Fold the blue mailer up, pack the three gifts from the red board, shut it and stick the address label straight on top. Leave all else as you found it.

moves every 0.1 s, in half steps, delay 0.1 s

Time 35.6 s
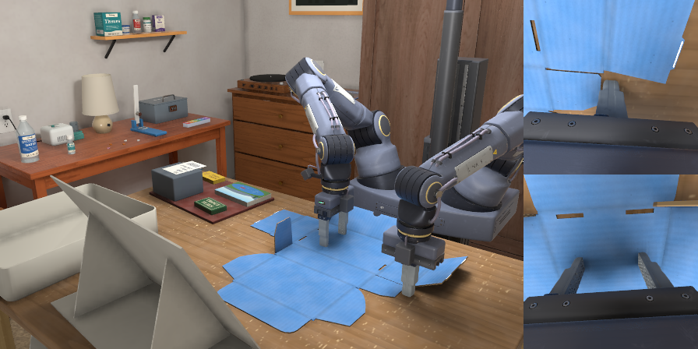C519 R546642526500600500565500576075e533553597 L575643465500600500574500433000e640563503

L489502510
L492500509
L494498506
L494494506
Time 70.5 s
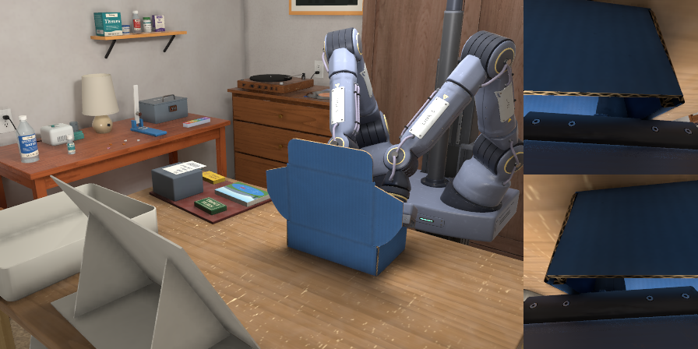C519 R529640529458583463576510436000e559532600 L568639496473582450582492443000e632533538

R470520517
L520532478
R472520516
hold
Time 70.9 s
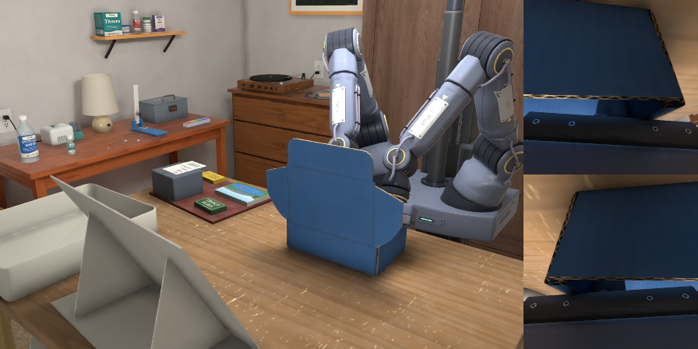C519 R529640529458583462576510436000e559533600 L568640496474583450582492443000e632533538

hold
R479516507 L512522492494498502500
R487512500 L505512503
R494502494 L496502508
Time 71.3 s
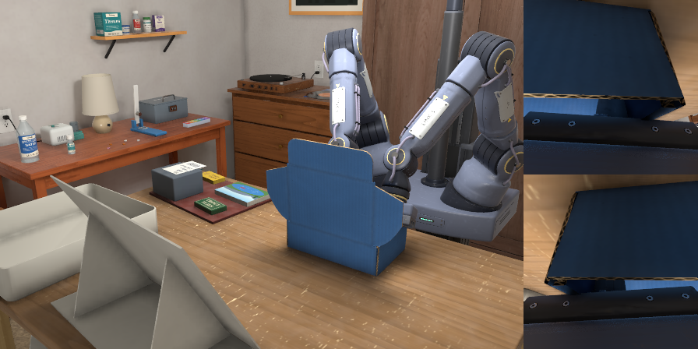C519 R529640529458583463576510436000e559533600 L568640496474583450582492444000e632533538

R500494487 L489494512
R501490485 L487490511
R502490489 L489490506
L497492503
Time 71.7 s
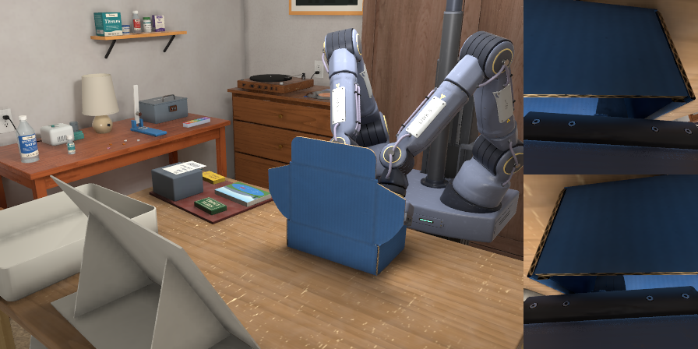C519 R529639527458582462576509435000e559533600 L566639498474582449582491444000e632533539

L499498503499500503500
L501502502
hold
hold
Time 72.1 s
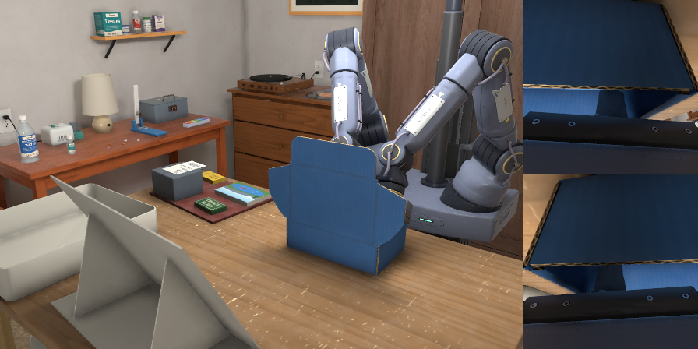C519 R530638526457581461575509435000e560532600 L566637498473581448582492444000e632532540

hold
R503504501 L503504501
R503506501 L503506501
hold
hold
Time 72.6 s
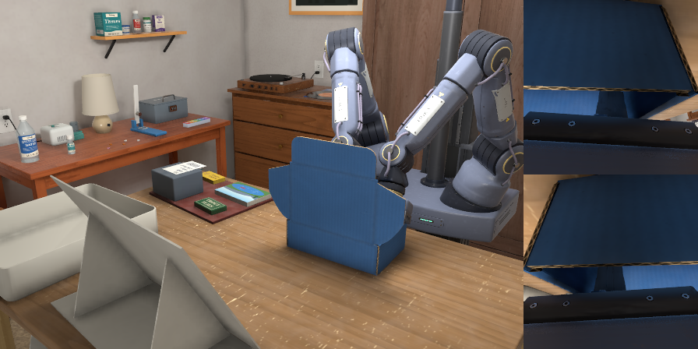C519 R530638526457581461575509435000e560532600 L566638498473581448582492444000e632532540

L503504501
hold
R506486504503498495500 L503486508506502500500
R514456510504492486500 L505456521515504501500
R517430520507490478500 L512428528522504497500
R517422530516494473500 L522420526528504490500
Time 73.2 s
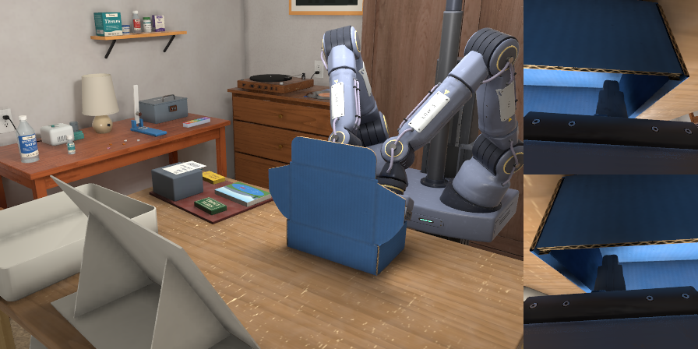C519 R531634527461584461577506436000e558530605 L566634500472584453582495443000e637530539

R514428529521496476500 L525430523529504486500
R514446523517496482500 L521448518523504488500
R510468516511498488500 L513468513515502493500
L506486506508500497500
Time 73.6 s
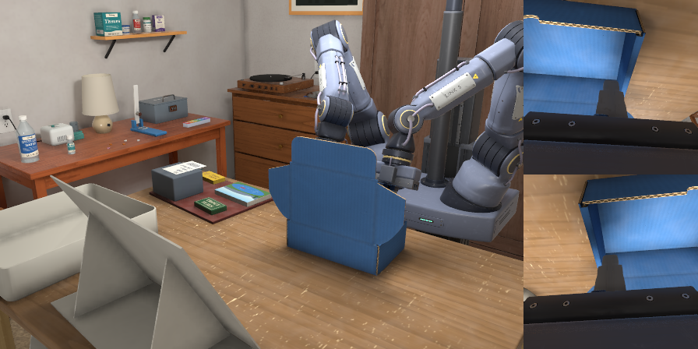C519 R534619532477593470580501440000e552528618 L571619505478593470580499440000e651528536

hold
hold
R501502502500500500500
hold
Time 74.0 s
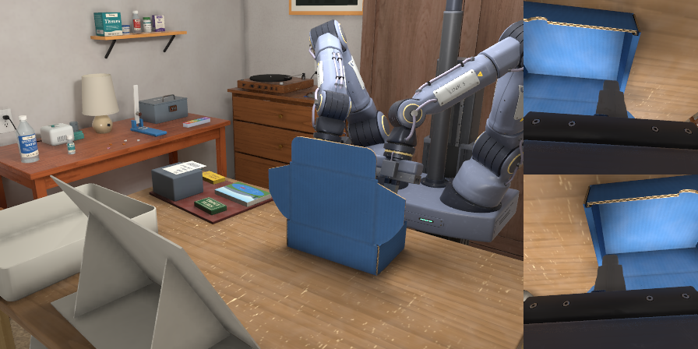C519 R534617533479594472580500440000e551528619 L571617505479594473580501440000e652527535

hold
hold
R487498513508488499540 L510490492499512496500
R470494529516474497540 L520478485499524492500
R451490544523458494540 L528464476502538487500
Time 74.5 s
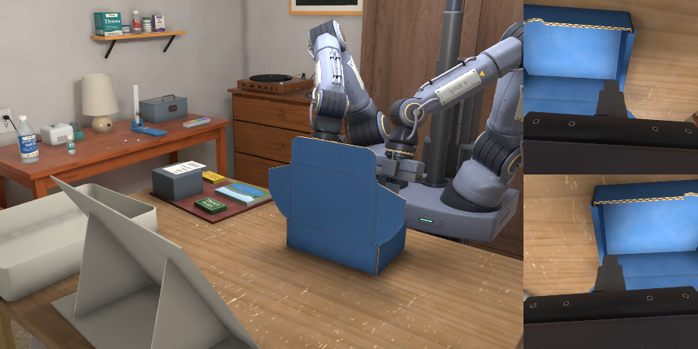C519 R532617535481595475583502445000e551529620 L572615504479594474576499435000e653527535

R442490553528448495540 L533456472501546485500
R436494555526440495540 L538450468501552483500
R438498555521438495540 L540452468502552482500
R440502552520436495540 L538452468502552480500
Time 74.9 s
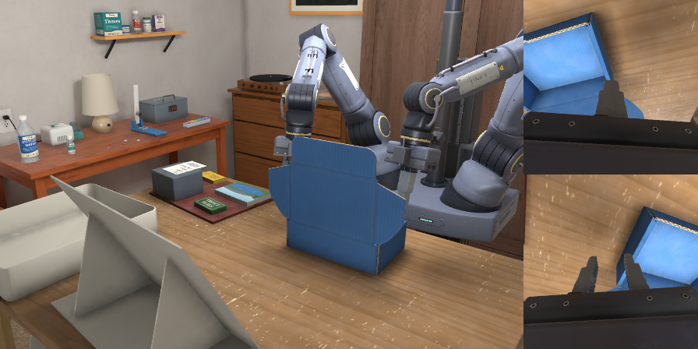C519 R520615545492599487598505480043e544532624 L579606498483597481550492414000e660527533

R440504552516436497540 L536452469501552483500
R436504562514436497540 L534450469499554484500
R436504574514438497531 L530448471495554485500
R443506587510448499500e485506543 L522448471492554488500
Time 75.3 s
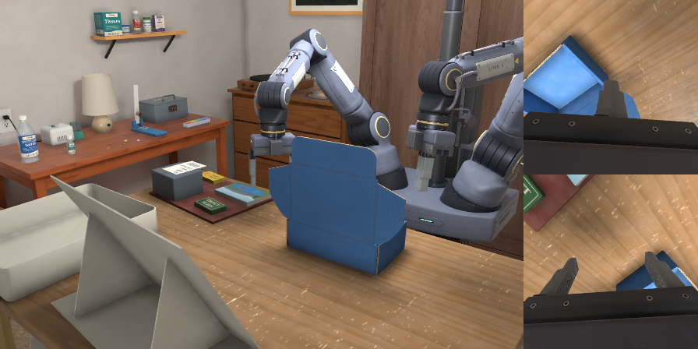C519 R506615557499600497596502526101e538535627 L586595491489599487513488402000e664528532

R452508594504460499500 L514450474490552491500
R456510599500468500500 L509450478487552494500
R458510601501470502500 L506448479486554496500
R457510603501470502500 L504448480486554496500
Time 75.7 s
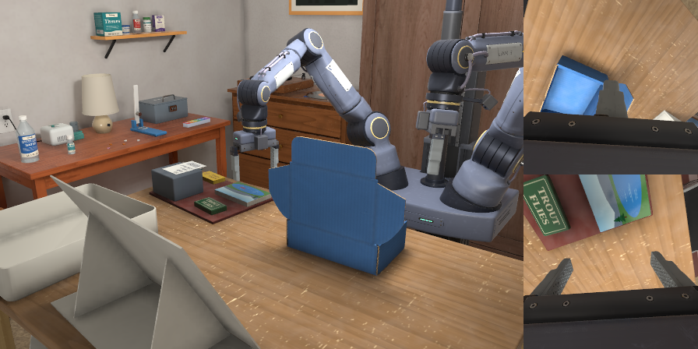C519 R496616576500600499585500553110e537535638 L589584486489598484475481405000e665528531

R458516601500472500500 L502450480486552496500
R465540584500476500500 L501460485489542498500
R475564563501482502500 L501472489491530499500
R488568534 L501488496496514499500
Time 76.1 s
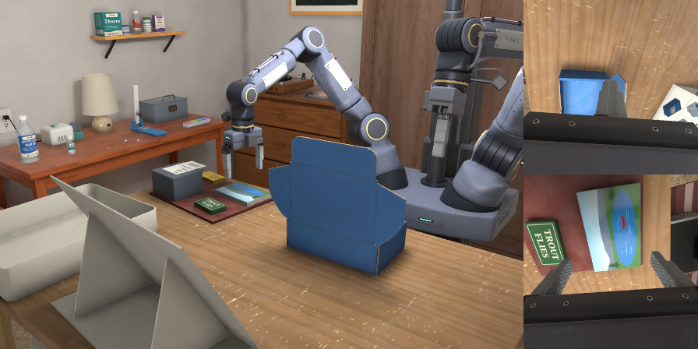C519 R488622595500600499574500568110e539534647 L589574482485597480445475420000e666528531

R496556512
R502530499500500500500 L503502501500500500500
hold
R503500501
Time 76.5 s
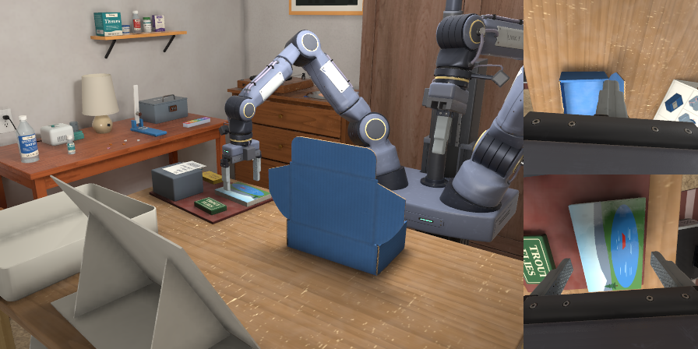C519 R486632598500600500572500569110e535537647 L589573482484597479442474423000e666528531

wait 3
R502500499
hold
R502500499
hold
hold
R501510502
R501520502
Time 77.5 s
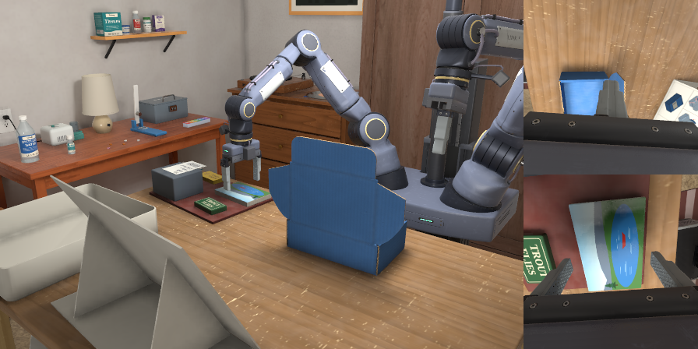C519 R486631598500600500572500569110e536537647 L589573482484597479442474423000e666528531

R501532504
R501536502
R503534501
R503524501
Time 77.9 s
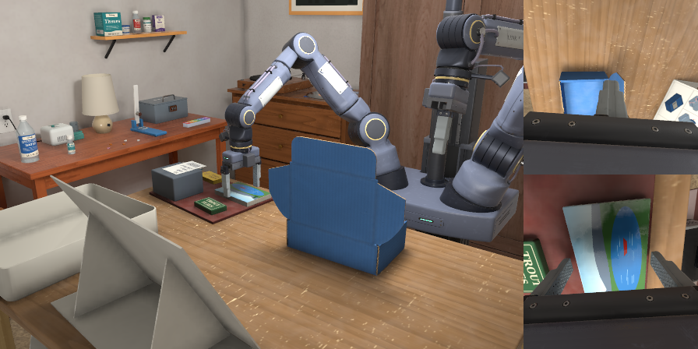C519 R486638598500600500572500569110e533539646 L589573482484597479442474423000e666528531

R503512501
hold
hold
hold
R500500500502500499486
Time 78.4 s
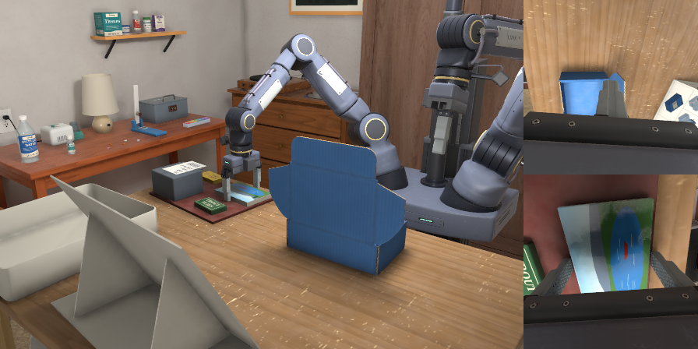C519 R486640598500600500572500569110e532540646 L589573482484597479442474423000e666528531

hold
R503502501500500500500
hold
hold
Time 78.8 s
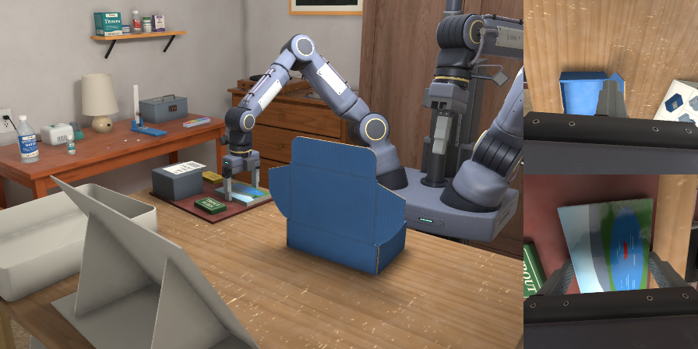C519 R486640598500600500572500569100e532540645 L589573482484597479442474423000e666528531

hold
R502488499
R502466499
R502436499
R505412496
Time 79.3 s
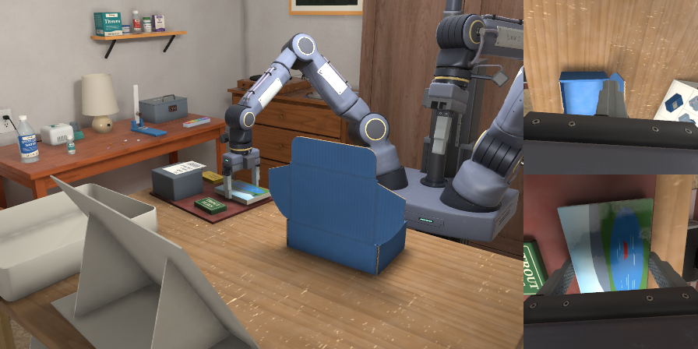C519 R486637598500600500572500569100e533539646 L589573482485597479442474423000e666528531

R517410482500498500500
R536426456500496500500
R552452434500496500500
R560478423500496500500
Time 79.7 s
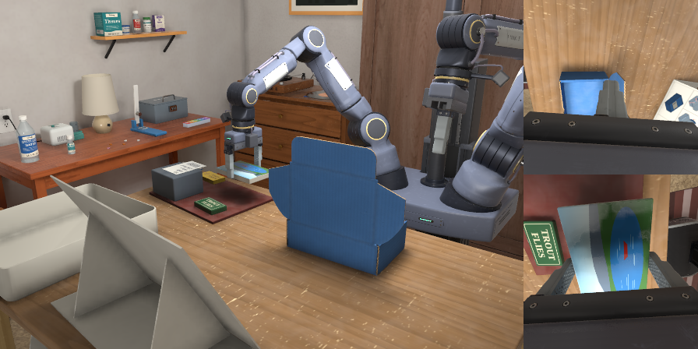C519 R490619594500600500571500570100e540533647 L589573482485597479442474423000e666528531

R565496419500494500500
R567500418500494500500e490506470 L503502501
R567500416500494500500
R568500414500494500500
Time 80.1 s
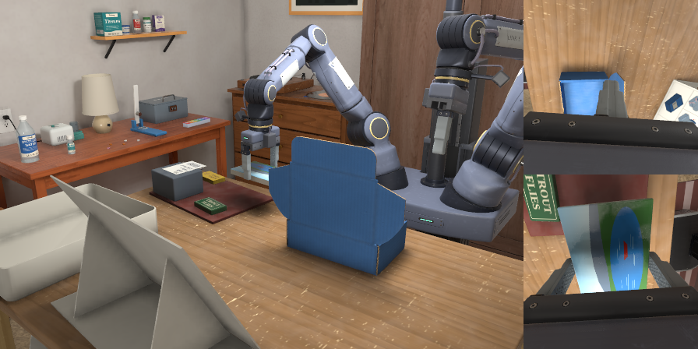C519 R502616577500600500569500573100e540533641 L589573481485597479442474423000e666528531

R566500414
R569500416497496499500
R567500418497494499500
R565500419500494500500
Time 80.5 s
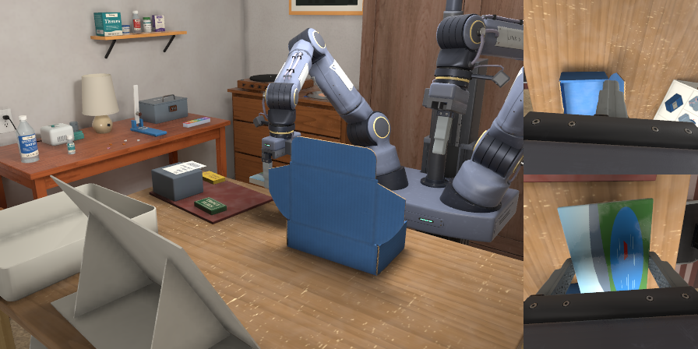C519 R516616559500600500566500575100e537535630 L589573481484597479442474423000e666528531

R565500417500494500500
R567500416500494500500
R569502416498494501500
R569502417
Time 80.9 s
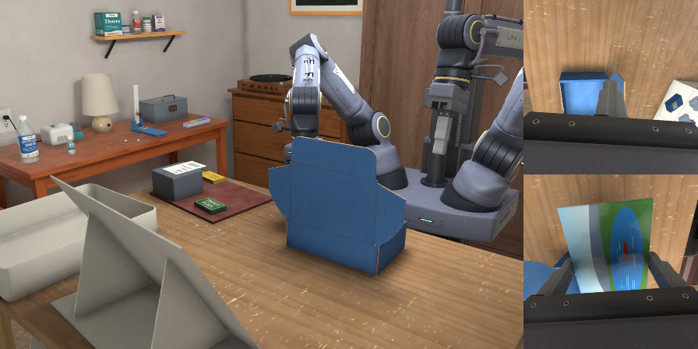C519 R530616541500600501563499578100e537539616 L589573481484597479442474423000e666528531

R570504419500496500500
R570508421
R565512431
R550510454
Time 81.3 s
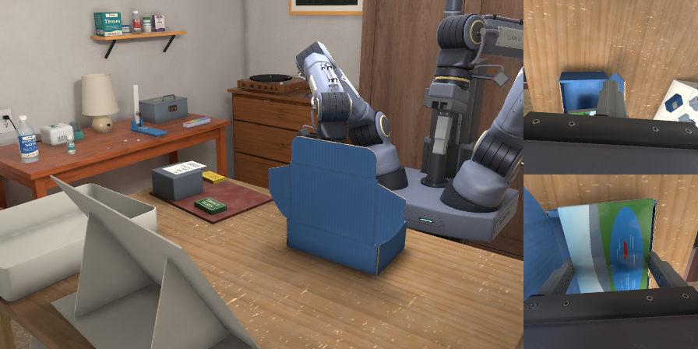C519 R545617524500600501560499580100e541543600 L589573481484597479442474423000e666528531

R530506475
R511504490
hold
hold
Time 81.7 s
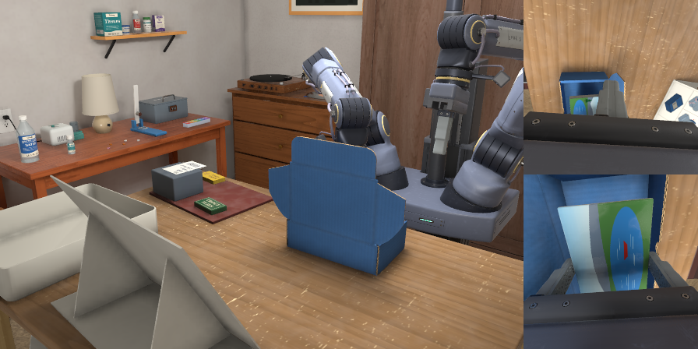C519 R552618516500600501560499580100e545546593 L589573481484597479442474423000e666528531

hold
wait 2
R499500504
hold
hold
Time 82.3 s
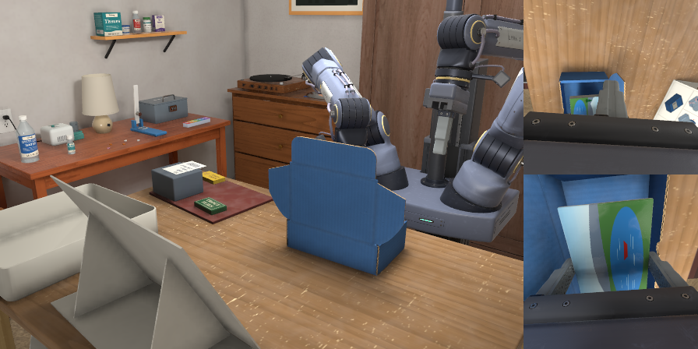C519 R551618517500600501560499580100e545546593 L589573481484597479442474423000e666528531

hold
R501518504e492508501
R501538502498500501500
R499558503
R499570503
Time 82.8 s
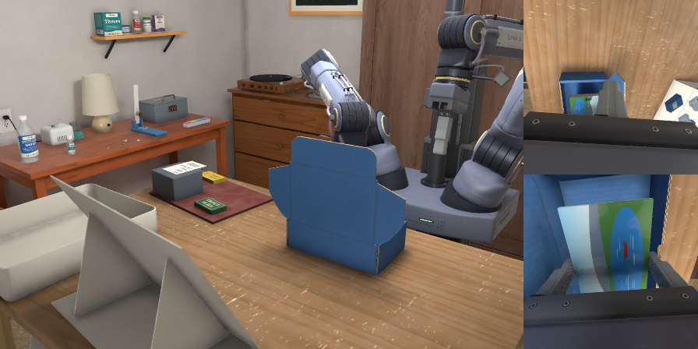C519 R551622517500600500560500580100e543547593 L589573481484597479442474423000e666528531

R501578502
R501572502
R501554502
R501532502
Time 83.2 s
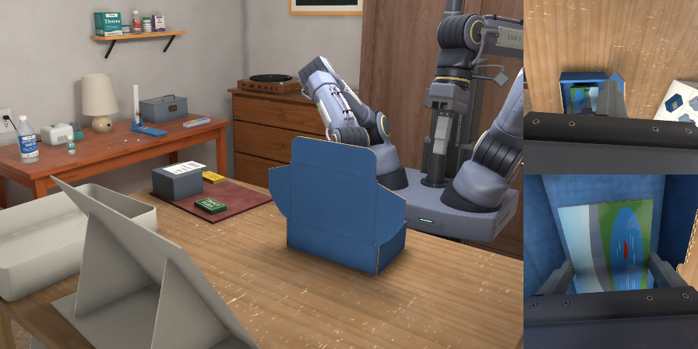C519 R551637517500600500560500580100e541552590 L589573481484597479442474423000e666528531

R501516502
R501510502
hold
hold
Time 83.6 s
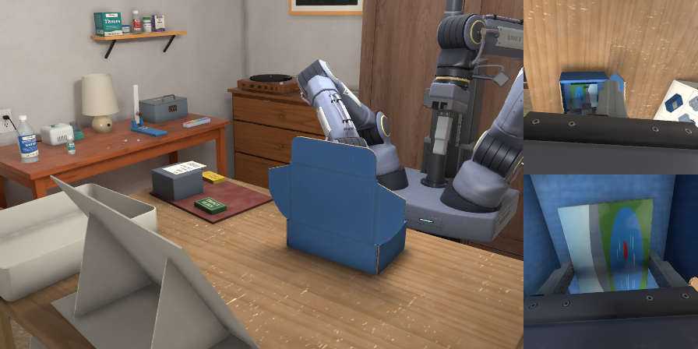C519 R551641517500600500560500580100e541554588 L589573481484597479442474423000e666528531

R501504502498500501510
R501504502498500501508
hold
hold
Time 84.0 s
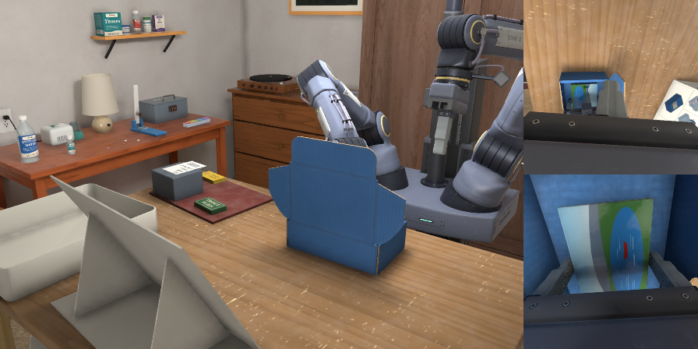C519 R551642517500600500560500580110e541554588 L589573481484597479442474423000e666528531

R501496502
R501474502
R501448502
R501420502
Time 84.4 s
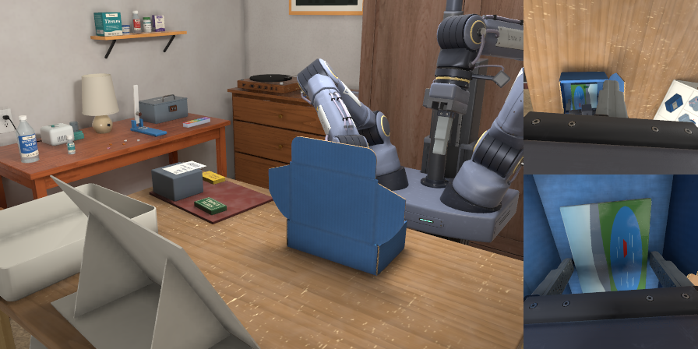C519 R551638517500600500560500580108e541553589 L589573481484597479442474423000e666528531

R498402507
R481408532500504500500
R461432560502510499500
R442462579500520500500
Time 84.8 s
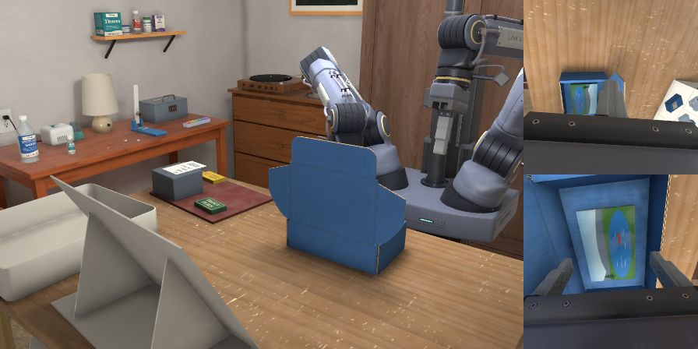C519 R549620520500600500562500578108e543546595 L589573481484597479442474423000e666528531

R437486587500530500500e481470580
R435500588500536500500
R434502586500538500500
R436504585500538500500
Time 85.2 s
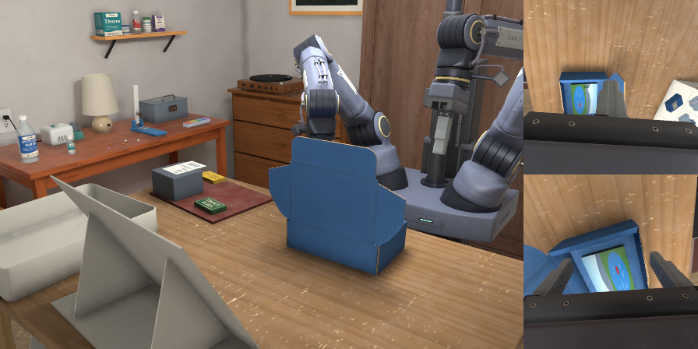C519 R535616538500600499578501563108e539539612 L589573481484597479442474423000e666528531

R437504587502536499500
R437502587502536499500
R436502585500536500500
R435502588500538500500
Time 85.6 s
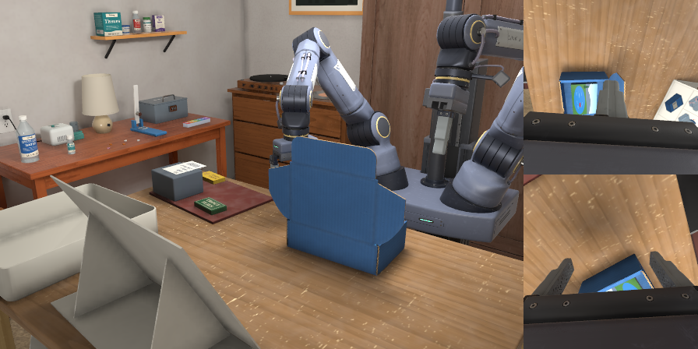C519 R522617556500600500592500540108e540534626 L589573481484597479442474423000e666528531

R437504587500538500500
R436504585500538500500
R435502583500536500500
R436502585502536499500
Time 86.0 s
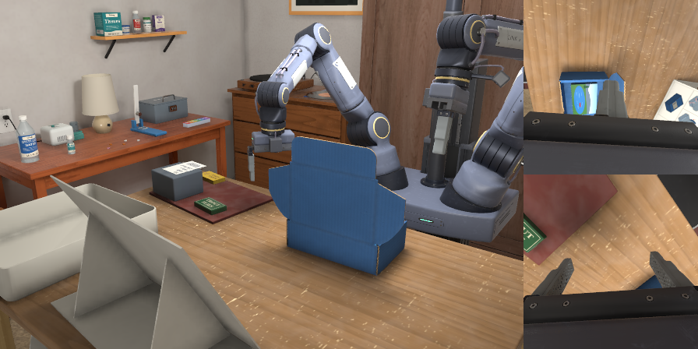C519 R507617574500600499599500513108e543531637 L589573482484597479442474423000e666528531

R436502585503538501500
R437502587501538502500
R438502584500536500500
R435502588500538500500
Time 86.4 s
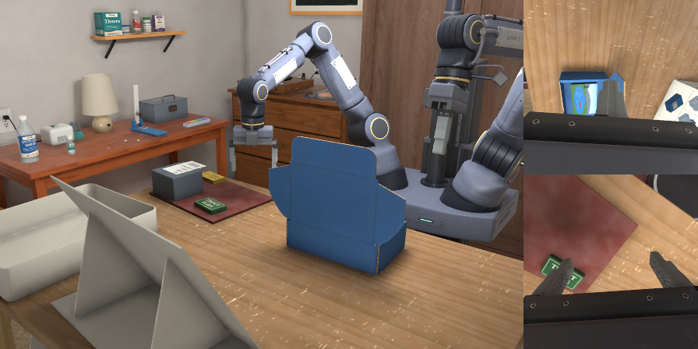C519 R494617591500600500599500486108e544530643 L589573481484597479442474423000e666529531

R436504585500538500500
R438502584501536502500
R438502584500536500500
R436502585500536500500
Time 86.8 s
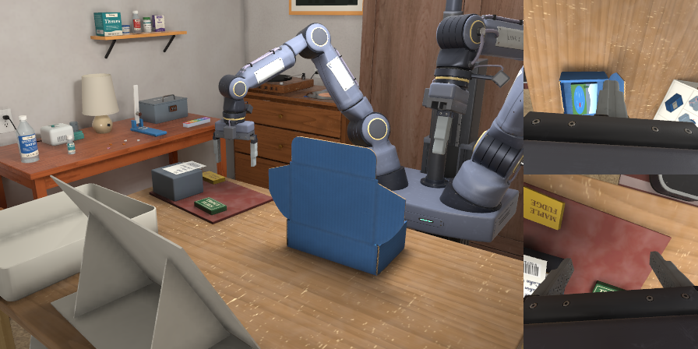C519 R480617609500600500592500460108e543531647 L589573482484597479442474423000e666529531

R436504585500538500500
R437504587501538502500e471522514
R439510582501536502500
R447534573501532502500
